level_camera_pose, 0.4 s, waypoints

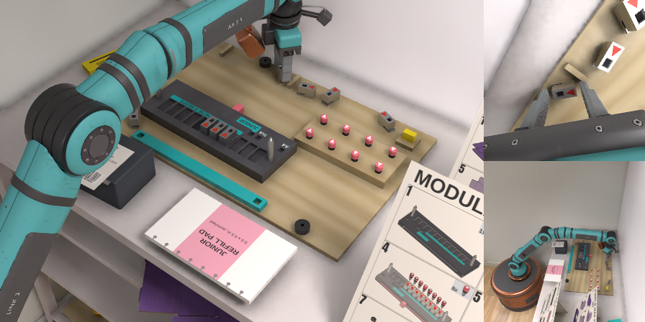R 82 961 1237, 0 100 0, 21 0 -98, 49. Camera 1820, -1 71 70, 100 1 0
R521740559500600500521500402049

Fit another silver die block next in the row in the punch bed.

R521741559500600500521500402028
